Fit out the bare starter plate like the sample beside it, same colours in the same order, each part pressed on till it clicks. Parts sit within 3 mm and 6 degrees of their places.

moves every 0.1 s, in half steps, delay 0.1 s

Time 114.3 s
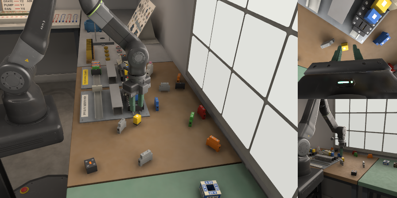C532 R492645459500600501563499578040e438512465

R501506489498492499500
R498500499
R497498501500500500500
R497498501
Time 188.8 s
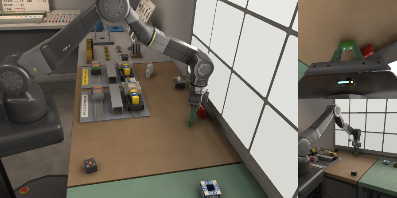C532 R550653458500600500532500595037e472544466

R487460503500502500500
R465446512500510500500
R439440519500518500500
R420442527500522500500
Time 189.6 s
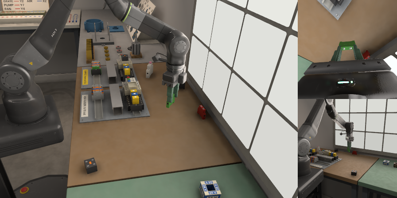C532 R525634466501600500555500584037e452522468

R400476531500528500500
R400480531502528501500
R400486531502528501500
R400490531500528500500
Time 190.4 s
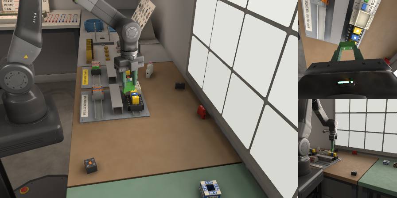C532 R481629480500600500586500552037e420504471

R400512531500530500500
R402522532502528501500
R407532530502526501500
R419548524499524502500
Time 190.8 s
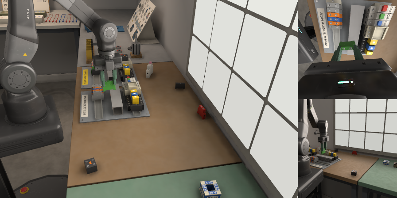C532 R459633487501600500595499532037e407500471

R434558521499520502500
R460554514502512501500
R482542505
R496524500
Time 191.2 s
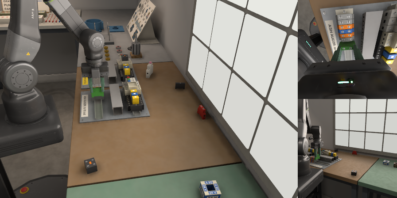C532 R447646491500600500598500520037e410503480

hold
hold
hold
R499498497500502500500
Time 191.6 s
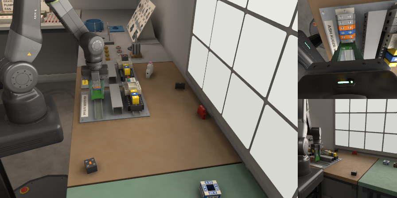C532 R447647491500600500598500520037e411503481

R500500500
R498508504
R499514506
R500514504
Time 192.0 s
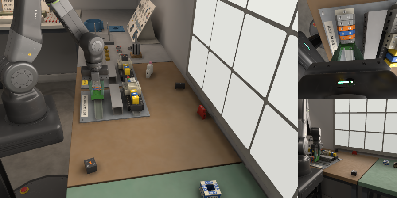C532 R447648492500600500598500519037e412504482

R499514502
R498514499
R499516497
R499520497
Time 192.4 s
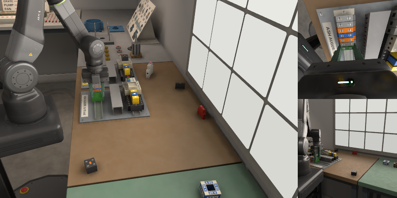C532 R447650492500600500598500519037e415505485

R498526499
hold
hold
R498516499
R499506497
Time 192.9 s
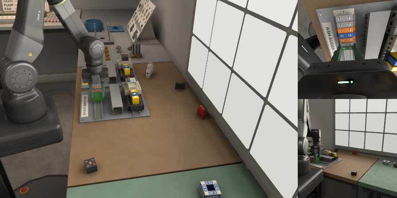C532 R447651492500600500598500519037e416506485

R499498497
R498492499
hold
hold
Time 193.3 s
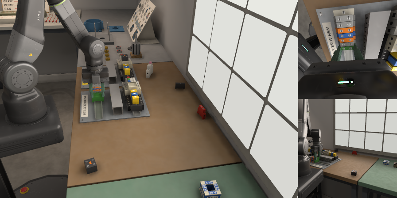C532 R447651492500600500598500519037e415506485

R498492499500500500510
R498492499500500500508
hold
hold
hold
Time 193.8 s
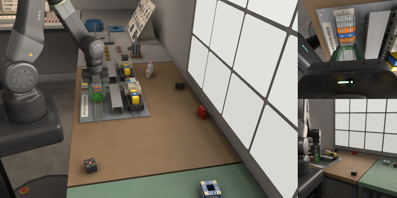C532 R447650492500600500598500519047e415505485

hold
R499498497
R499482497
R504464500
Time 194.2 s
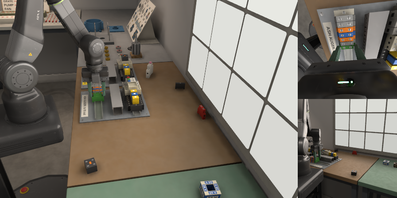C532 R447649492500600500598500519045e414505484

R530452512500502500500
R556448521500504500500
R577458529500504500500
R590472536500506500540
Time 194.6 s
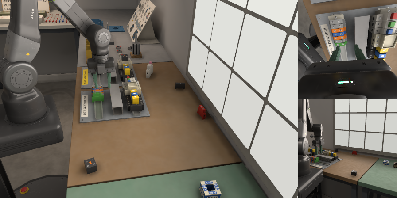C532 R456639495500600500598500518045e409502478

R596486536500506500540
R596492536498506499540
R596496536498506499539
R596500536500506500500
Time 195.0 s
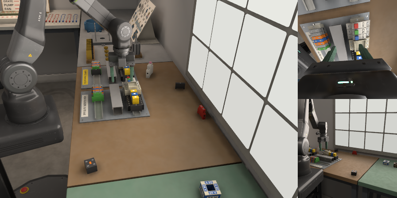C532 R477635504500600499599500513083e419506482

R594502536501506498500
R594504536501506498500
R593506537501506498500
R593510537500506500500
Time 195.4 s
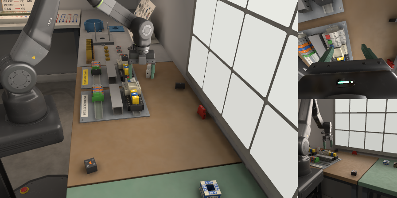C532 R499636512500600500600500508090e432514489

R594512536500506500500
R594514536501506498500
R592516535501506498500
R590520536501504498500
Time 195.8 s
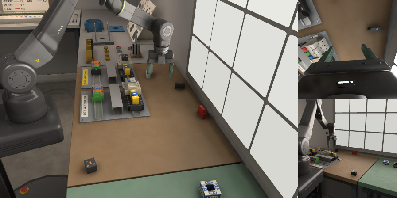C532 R520639521499600500600501504090e447526495

R588526535501504498500
R579530530501506498500
R556532521
R532528512501502498500
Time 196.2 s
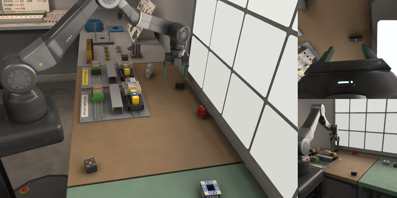C532 R539646528500600500600500500090e460542501

R512514504
hold
hold
hold
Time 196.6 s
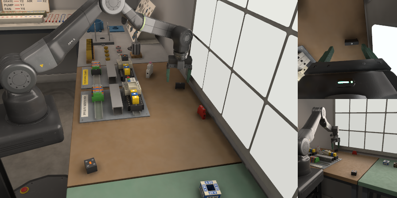C532 R541649529500600500600500499090e463548502

R500522500
R500542500
R498540499
R498524499
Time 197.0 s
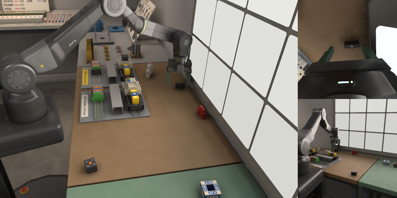C532 R542655529500600500600500499090e464550503

hold
R498502499
R498500499500500500460
R498500499500500500460
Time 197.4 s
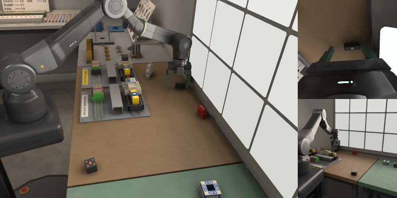C532 R542657529500600500600500499090e465552503

R498498499500500500460
hold
hold
R498498499500500500460
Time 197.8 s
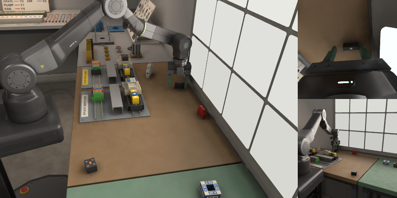C532 R542657529500600500600500499060e465552503

R498498499500500500460
R498498499500500500460
R498498499500500500460
R498498499500500500490
R498498499500500500490
R498498499500500500490
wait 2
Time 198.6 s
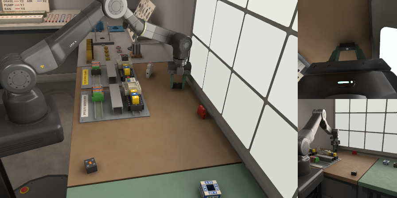C532 R541657529500600500600500499047e465552504

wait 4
R499500497
hold
hold
hold
R497480496
R492460494
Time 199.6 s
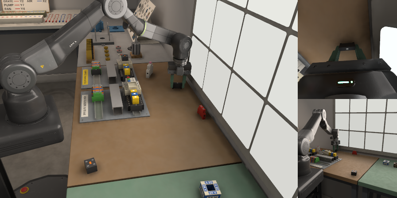C532 R541657529500600500600500499047e465552503

R471438486501498498500
R448428479500496500500
R430430470500496500500
R419444464500496500500
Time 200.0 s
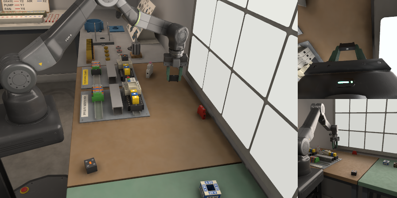C532 R532642524501600500600499501047e455536498

R412454461499494502500
R409462459499494502500
R405468457500494500500
R403472456500494500500
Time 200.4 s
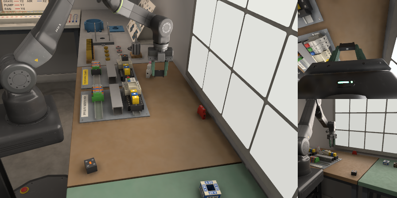C532 R514634517501600500600499505047e444523493

R403478456499494502500
R402482458499494502500
R402486458499494502500
R403490456500494500500
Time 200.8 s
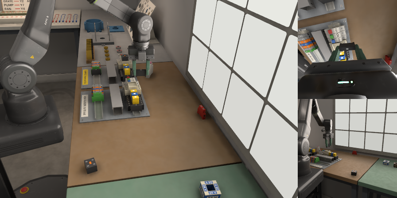C532 R493630507501600500599499510047e429511485

R403496456500494500500
R403502456499494502500
R403510456499494502500
R403518456500494500500
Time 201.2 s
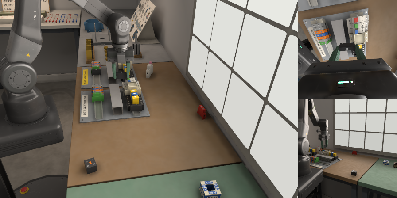C532 R471629498500600500599500515047e414503477

R406530460500494500500
R416544463
R436564471499496502500
R458576481
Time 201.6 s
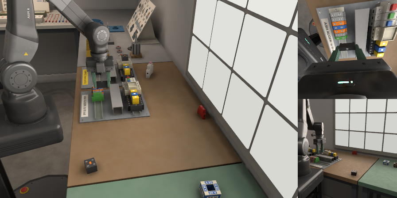C532 R452638489501600500598499519047e405500473

R479568492
R495548497
R498524499
hold
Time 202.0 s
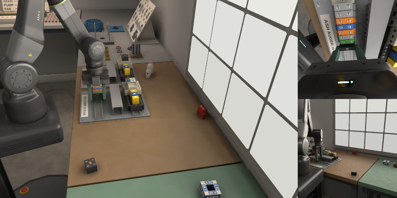C532 R448651487500600499598500519047e416505483

hold
hold
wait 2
R501500498
hold
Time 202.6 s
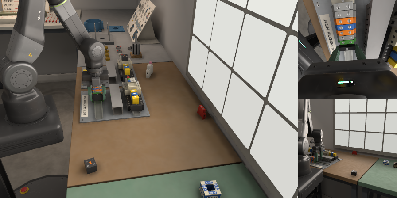C532 R448651487500600499598500519047e417506483

R500500500
hold
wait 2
R498506504
R498512508
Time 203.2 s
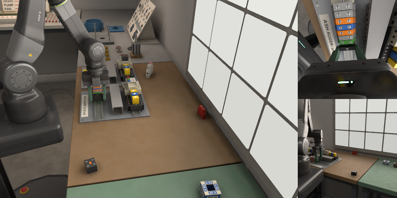C532 R448651487500600499598500519047e417506483

R498514508
R499514502
R498514499502500501500
R499516497
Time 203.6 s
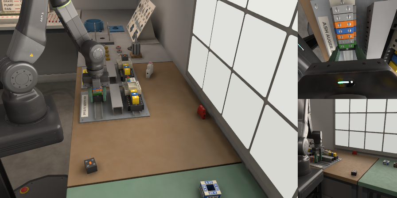C532 R448655489500600499598500520047e420508487

R499522497
R499528497500500500500
hold
hold
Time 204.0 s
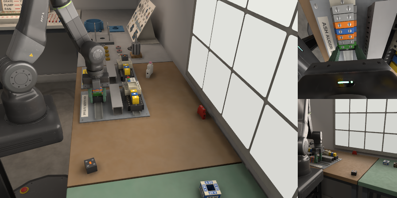C532 R448655489500600500598500520047e421508488

R499518497
R499508497
R499502497
R499496497
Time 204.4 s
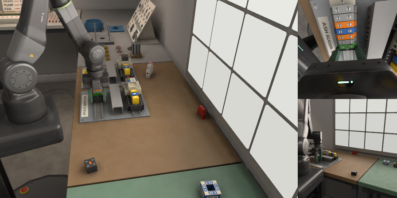C532 R448655489500600500598500520047e420508487

hold
R499494497
hold
hold
R499494497500500500510
R499494497500500500508
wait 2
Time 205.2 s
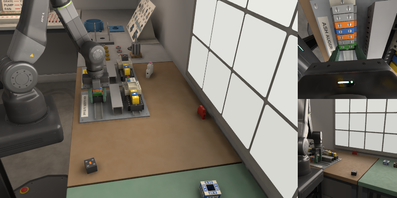C532 R448655489500600500598500520047e420508487

hold
hold
R500490500
R500470500
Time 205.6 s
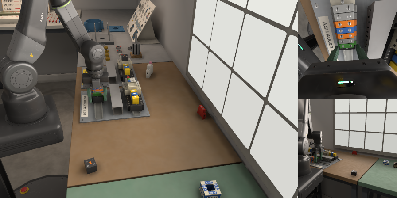C532 R448654489500600500598500520055e419507486

R499448488
R502428470500498500500
R504430442500496500500
R508454412500494500500
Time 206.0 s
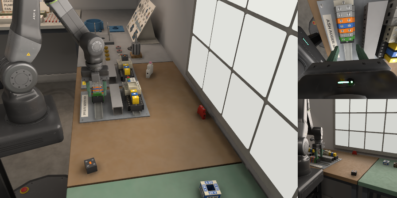C532 R448643486500600500598500520055e409501476

R510478395500492500490
R510494391499492502500
R510504389497492501500
R510512389498492499500
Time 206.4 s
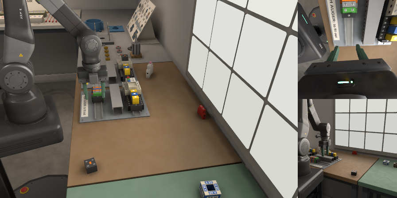C532 R450637465500600501597500525055e403499463

R510516389498492499500
R510518389498492499500
R510520389497492501500
R510522389497492501500
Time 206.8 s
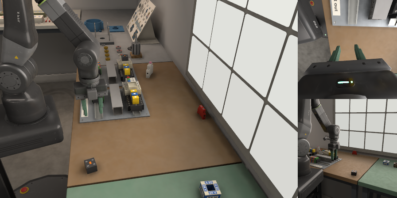C532 R453640440500600502595499531045e410500456

R510524391498492499500
R510526391498492499500
R510528394497492501500
R511530396497492501500
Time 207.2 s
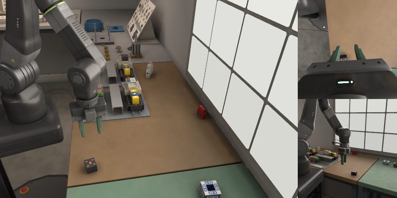C532 R455644416500600502593499537045e421504444

R509526411498492499500
R503520435
R501512462497498501500
R500506487497498501500
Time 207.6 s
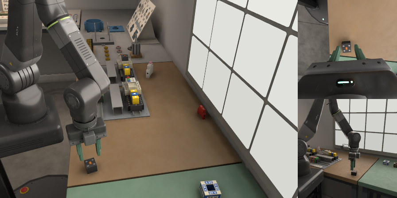C532 R457650397500600501591499541045e428510431

hold
hold
R500498500
R500510500
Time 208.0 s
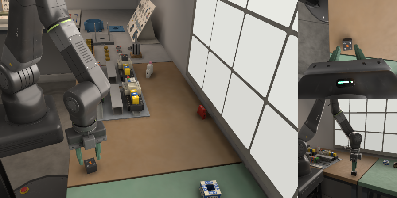C532 R457650395500600500591500542045e429510430

R500528500
R500536500
R499528502
R498516504
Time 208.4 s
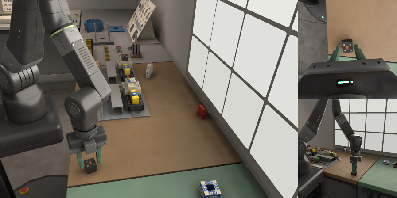C532 R457656394500600500591500542045e434513427

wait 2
R497498501500500500460
R497498501500500500460
R499500502500500500460
R499500502
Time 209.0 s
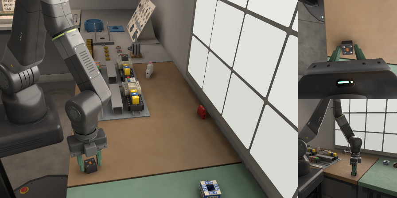C532 R457658395500600500591500542045e435515426

hold
R499498502498500499490
R499498502498500499490
R497498501500500500490
